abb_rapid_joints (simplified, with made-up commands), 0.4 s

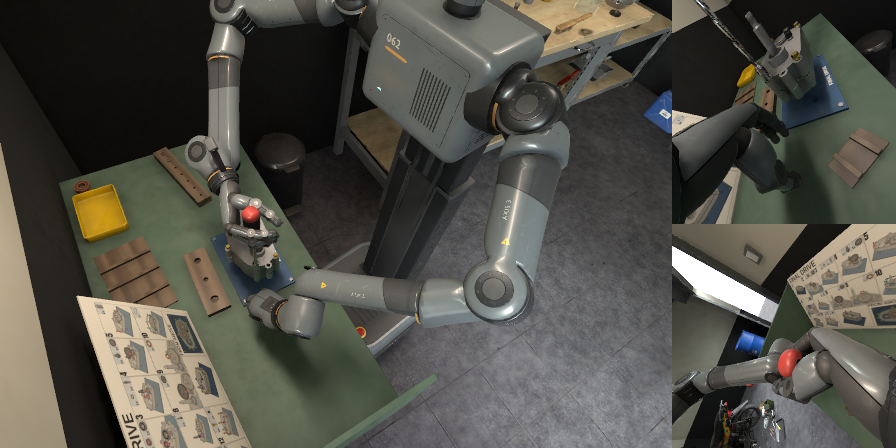R joints 48 61 -83 101 1 34 160, 465 11 1142, -53 85 0, 79 50 -36, 7, tips 17 34 124, 24 57 125, 6 57 125, -14 63 121. L joints 52 46 -86 90 87 -26 -33, 514 70 879, 0 0 -100, -22 97 0, 58, tips 16 -9 124, 27 -84 125, 6 -84 125, -13 -40 67. Torso joints 843. Base. Camera 698 392 1807, -42 -39 -82, -77 63 10
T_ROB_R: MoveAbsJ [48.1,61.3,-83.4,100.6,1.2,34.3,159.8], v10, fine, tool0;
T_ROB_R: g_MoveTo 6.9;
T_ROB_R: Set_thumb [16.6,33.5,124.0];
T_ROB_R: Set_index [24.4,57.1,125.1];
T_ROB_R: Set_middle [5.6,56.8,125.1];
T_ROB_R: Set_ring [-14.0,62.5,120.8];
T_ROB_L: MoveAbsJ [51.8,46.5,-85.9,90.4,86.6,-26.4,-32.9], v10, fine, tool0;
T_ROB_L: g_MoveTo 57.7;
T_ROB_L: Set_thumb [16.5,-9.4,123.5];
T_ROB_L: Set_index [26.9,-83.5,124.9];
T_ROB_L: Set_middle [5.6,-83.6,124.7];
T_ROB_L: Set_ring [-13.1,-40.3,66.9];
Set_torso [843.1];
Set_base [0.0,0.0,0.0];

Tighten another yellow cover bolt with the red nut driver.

T_ROB_R: MoveAbsJ [49.9,61.7,-85.4,101.0,2.9,33.7,159.3], v20, fine, tool0;
T_ROB_R: g_MoveTo 0.0;
T_ROB_R: Set_thumb [16.8,43.0,122.8];
T_ROB_R: Set_index [24.2,50.0,124.3];
T_ROB_R: Set_middle [5.6,51.0,124.7];
T_ROB_R: Set_ring [-13.4,54.5,121.2];
T_ROB_L: MoveAbsJ [51.8,46.6,-85.9,90.4,86.7,-26.5,-32.9], v10, fine, tool0;
T_ROB_L: g_MoveTo 58.2;
T_ROB_L: Set_thumb [16.5,-9.1,123.5];
T_ROB_L: Set_index [27.4,-83.7,124.9];
T_ROB_L: Set_middle [5.6,-83.8,124.7];
T_ROB_L: Set_ring [-13.2,-40.3,67.0];
